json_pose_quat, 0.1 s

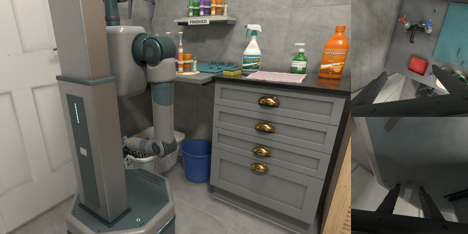R 54 181 280, -36 39 -85, -74 -68 0, 52. L 497 264 1184, 7 31 -95, 42 -87 -25, 128. Base. Camera -654 -836 1093, 76 55 -35, 58 -81 -1
{"right": {"position": [0.054, 0.181, 0.280], "rotation": [0.111, -0.880, 0.387, 0.254], "gripper": 0.052}, "left": {"position": [0.497, 0.264, 1.184], "rotation": [0.146, -0.965, -0.208, -0.070], "gripper": 0.128}, "base": [0.000, 0.000, 0.000]}

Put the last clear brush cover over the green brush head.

{"right": {"gripper": 0.022}, "left": {"position": [0.497, 0.263, 1.184]}}
